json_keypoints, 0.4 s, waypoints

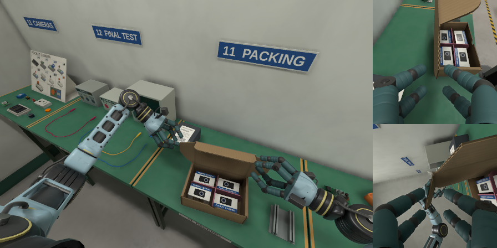R 447 -100 226, 43 90 -10, -21 0 -98, 25, tips 19 -21 131, 19 20 131, -19 21 131, -19 -22 132. L 499 194 187, 0 -74 -67, -100 -1 1, 24, tips 19 20 131, 19 -20 131, -19 -20 131, -19 20 131. Base. Camera 132 27 635, 70 24 -67, 32 -95 0
{"right": {"points": [395.0, -208.0, 237.4, 451.7, -100.4, 248.2, 442.1, -100.5, 203.8], "thumb": [18.9, -21.1, 131.0], "index": [18.6, 20.5, 130.6], "middle": [-18.6, 20.9, 131.1], "ring": [-18.6, -21.7, 131.6]}, "left": {"points": [499.5, 283.6, 267.0, 477.6, 194.1, 187.1, 521.4, 194.7, 186.5], "thumb": [18.6, 20.1, 131.3], "index": [18.6, -19.9, 130.9], "middle": [-18.6, -19.7, 131.0], "ring": [-18.6, 19.9, 131.1]}, "base": [0.0, 0.0, 0.000]}

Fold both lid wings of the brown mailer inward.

{"right": {"points": [388.4, -223.0, 238.0, 444.8, -115.3, 249.5, 435.4, -115.2, 204.8], "thumb": [18.5, -21.8, 131.2], "index": [18.6, 20.6, 130.5], "middle": [-18.6, 21.0, 131.1], "ring": [-18.6, -20.4, 131.1]}, "left": {"points": [499.6, 283.3, 267.0, 477.7, 193.9, 187.0, 521.4, 194.4, 186.4], "thumb": [18.6, 19.5, 131.3], "index": [18.6, -20.2, 131.0], "middle": [-18.6, -19.5, 131.4], "ring": [-18.6, 20.0, 130.4]}, "base": [-0.1, 0.0, 0.000]}
